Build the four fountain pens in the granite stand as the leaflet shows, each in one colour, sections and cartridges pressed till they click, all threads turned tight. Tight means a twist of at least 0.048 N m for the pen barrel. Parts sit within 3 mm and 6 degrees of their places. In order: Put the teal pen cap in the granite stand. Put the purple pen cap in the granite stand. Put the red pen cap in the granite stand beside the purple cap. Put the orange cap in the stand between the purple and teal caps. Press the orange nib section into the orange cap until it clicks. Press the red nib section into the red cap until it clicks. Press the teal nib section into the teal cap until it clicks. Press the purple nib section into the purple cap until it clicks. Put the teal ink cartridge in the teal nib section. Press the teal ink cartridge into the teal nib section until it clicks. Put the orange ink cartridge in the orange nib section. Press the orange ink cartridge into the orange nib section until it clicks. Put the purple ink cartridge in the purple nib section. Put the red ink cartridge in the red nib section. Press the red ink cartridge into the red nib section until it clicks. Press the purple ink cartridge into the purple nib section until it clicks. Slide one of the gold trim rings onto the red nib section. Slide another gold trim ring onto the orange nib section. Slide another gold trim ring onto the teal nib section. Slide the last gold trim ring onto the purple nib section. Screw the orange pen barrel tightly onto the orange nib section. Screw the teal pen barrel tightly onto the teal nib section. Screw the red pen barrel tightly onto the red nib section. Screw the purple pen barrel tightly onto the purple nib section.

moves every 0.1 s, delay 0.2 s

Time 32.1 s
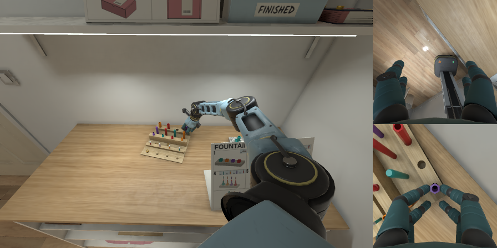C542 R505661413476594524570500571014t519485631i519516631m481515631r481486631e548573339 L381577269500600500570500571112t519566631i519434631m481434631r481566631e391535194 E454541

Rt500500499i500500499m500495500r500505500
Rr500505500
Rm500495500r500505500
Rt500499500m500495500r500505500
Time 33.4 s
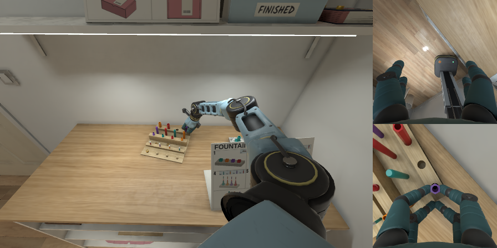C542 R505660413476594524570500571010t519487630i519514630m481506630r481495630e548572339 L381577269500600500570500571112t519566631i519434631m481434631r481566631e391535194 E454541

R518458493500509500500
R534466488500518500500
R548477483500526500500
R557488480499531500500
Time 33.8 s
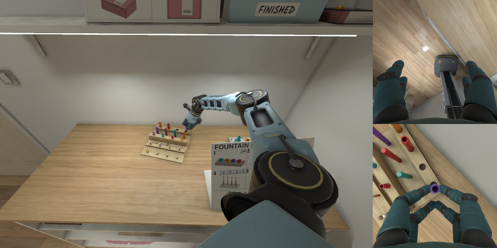C542 R509648412477594526575500567010t519487630i519514630m481506630r481495630e560564337 L382577269500600500570500571112t519566631i519434631m481434631r481566631e391535194 E454541

R561493479499533500500
R562496480500534500500
R562496480500535500500
R562496481500535500500
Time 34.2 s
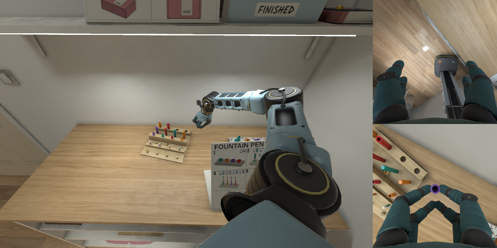C542 R528644406488594532593500536010t519487630i519514630m481506630r481495630e577561330 L381577269500600500570500571112t519566631i519434631m481434631r481566631e391535194 E454541

R562496481499535500500
R563496483499534500500e525504474
R562496484500534500500
R562496484500534500500
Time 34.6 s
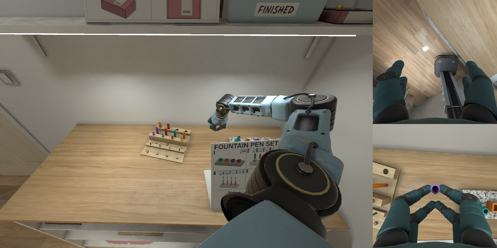C542 R550643400501594534600501495010t519487630i519514630m481506630r481495630e588561320 L381577269500600500570500571112t519566631i519434631m481434631r481566631e391535194 E454541

R562496484500535499500
R563496485500535499500
R563496486500535499500e510502486
R564496487500534499500e509503486
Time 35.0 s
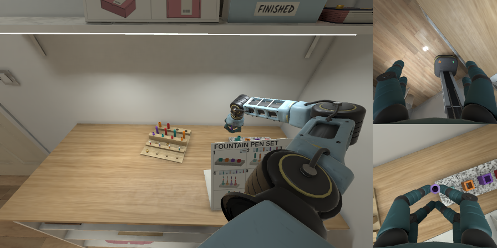C542 R572641395515594531589501455010t519488630i519514631m481506630r481495630e594561312 L381577269500600500570500571112t519566631i519434631m481434631r481566631e391535194 E454541

R562497488499533500500e506504490
R555505489500529500500
R545513491500525499500
R529522494500516499500
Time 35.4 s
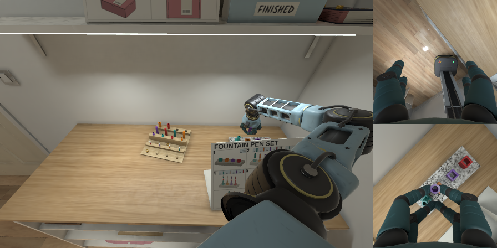C542 R594640390525594522564500423010t519488630i519514631m481506630r481495630e597562308 L381577269500600500570500571112t519566631i519434631m481434631r481566631e391535194 E454541

R515524497500508499500
R505518498
R501509498
hold
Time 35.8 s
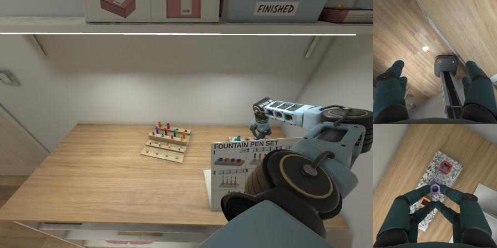C542 R603648389529594516549500413010t519487630i519514631m481506630r481495630e595562311 L381577269500600500570500571112t519566631i519434631m481434631r481566631e391535194 E454541

hold
hold
hold
hold
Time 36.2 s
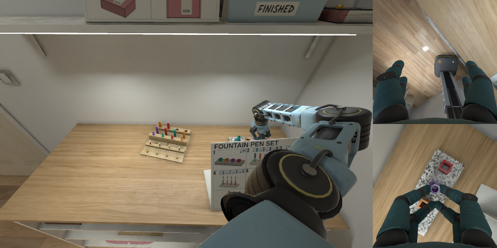C542 R604649388530594516549500413010t519487630i519514631m481506630r481495630e595562311 L381577269500600500570500571112t519566631i519434631m481434631r481566631e391535194 E454541

R499500500
R499501500
hold
R500501499500501500500
R501501499
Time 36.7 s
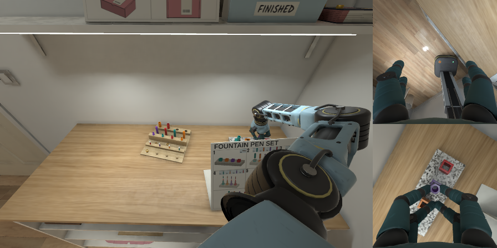C542 R604650389530594517549500413010t519487630i519514631m481506630r481495630e594562312 L381577269500600500570500571112t519566631i519434631m481434631r481566631e391535194 E454541

hold
R500500499
R499499498
hold
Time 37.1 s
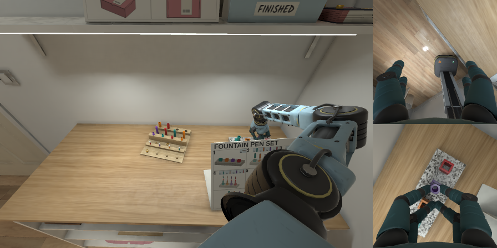C542 R604650389530594516548500412010t519487630i519514631m481506630r481495630e594562312 L381577269500600500570500571112t519566631i519434631m481434631r481566631e391535194 E454541

hold
R500500498
hold
R501500498
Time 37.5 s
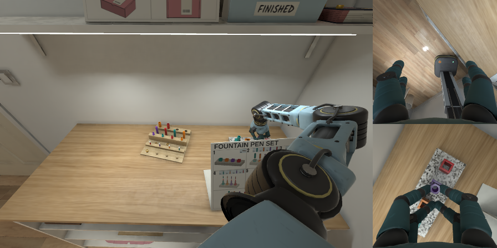C542 R603650389530594516548500412010t519487630i519514631m481506630r481495630e594562312 L381577269500600500570500571112t519566631i519434631m481434631r481566631e391535194 E454541

hold
R500500499
R499502499
R499503499
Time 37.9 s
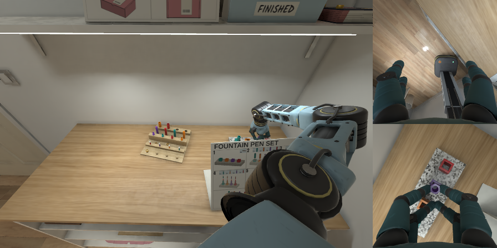C542 R604651389530594516548500412010t519487630i519514631m481506630r481495630e594562312 L381577269500600500570500571112t519566631i519434631m481434631r481566631e391535194 E454541

R500504499
R500505499
R500506499
R500506499
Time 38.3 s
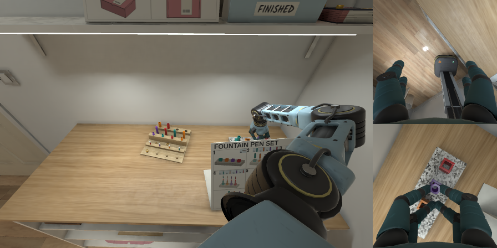C542 R604652389530594516548500412010t519487630i519514631m481506630r481495630e593562313 L381577269500600500570500571112t519566631i519434631m481434631r481566631e391535194 E454541

R500505499e495497507
R500505498e495495507
R500505498
R500505498
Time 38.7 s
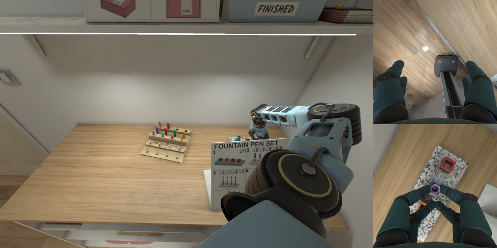C542 R604655389530594516548500412010t519488630i519514631m481506630r481495630e592562315 L381577269500600500570500571112t519566631i519434631m481434631r481566631e391535194 E454541

hold
hold
hold
Rt500508497i500485494m500487494r500513493
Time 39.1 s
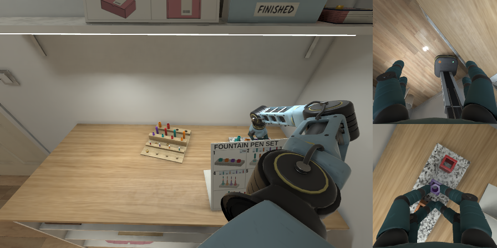C542 R604657389530594516548500412010t519488630i519514631m481506630r481495630e591562316 L381577269500600500570500571112t519566631i519434631m481434631r481566631e391535194 E454541

Rt500503499i500495498m500496498r500505498
Rt500499500i500501500m500501500r500499500
Rt500497500i500503500m500503500r500497500
Rt500495500i500505500m500505500r500495500
Rt500490500i500509500m500512500r500486500
Rt500493500i500507500m500512500
Rt500497500i500502500r500489500
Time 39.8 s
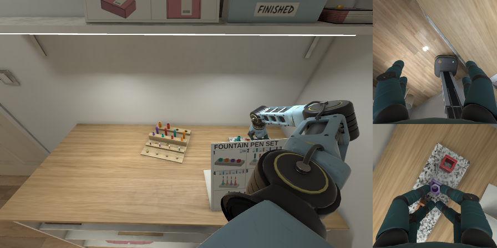C542 R604657389530594516548500412018t519483630i519518631m481510631r481492631e591562316 L381577269500600500570500571112t519566631i519434631m481434631r481566631e391535194 E454541

Rm500505500
hold
hold
hold
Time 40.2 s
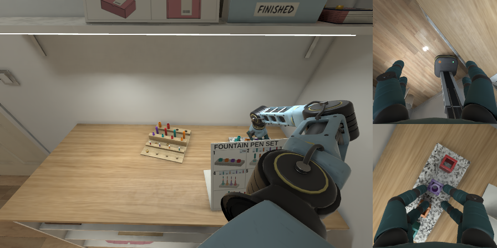C542 R604657389530594516548500412026t519479630i519521631m481521631r481479631e591562316 L381577269500600500570500571112t519566631i519434631m481434631r481566631e391535194 E454541

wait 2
R500485499
R500471499
R500460499
R500460498
R500471498
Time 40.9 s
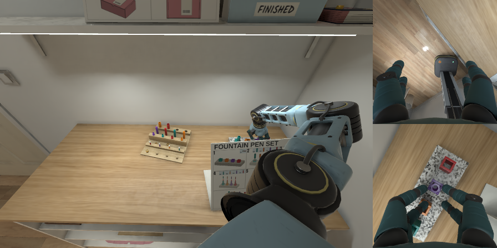C542 R604651389530594516548500412026t519479630i519521631m481521631r481479631e594561312 L381577269500600500570500571112t519566631i519434631m481434631r481566631e391535194 E454541

hold
hold
hold
hold
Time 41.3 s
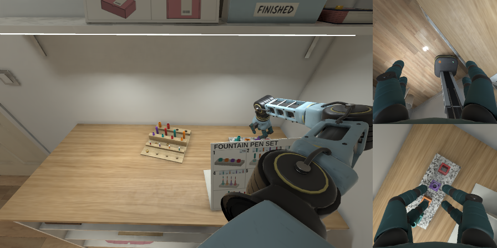C542 R604642389530594516548500412026t519479630i519521631m481521631r481479631e596560310 L381577269500600500570500571112t519566631i519434631m481434631r481566631e391535194 E454541

B500500501
B503502511
B508506528
R498498499 B513509544
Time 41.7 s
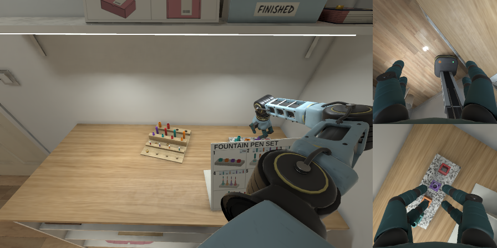C542 R604642389530594516548500412026t519479630i519521631m481521631r481479631e595560310 L381577269500600500570500571112t519566631i519434631m481434631r481566631e391535193 E454541

B515510549
B513508543
B508505527
B504502514
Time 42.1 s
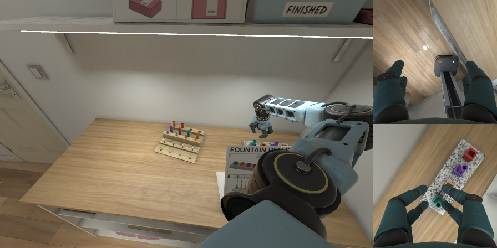C542 R603642389530594516548500412026t519479630i519521631m481521631r481479631e594560311 L381578269500600500570500571112t519566631i519434631m481434631r481566631e391535193 E454541

B505503518
B510505534
B515507547
B516507547
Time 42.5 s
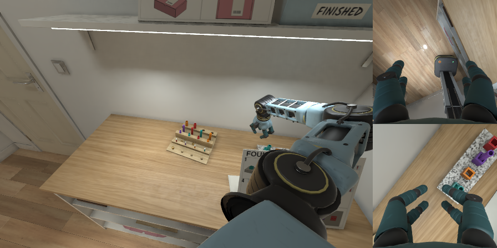C542 R603643389529594516548500412026t519479630i519521631m481521631r481479631e592560312 L381576269499600500570500571112t519566631i519434631m481434631r481566631e389535193 E454541

B513506536
B506503518
hold
hold
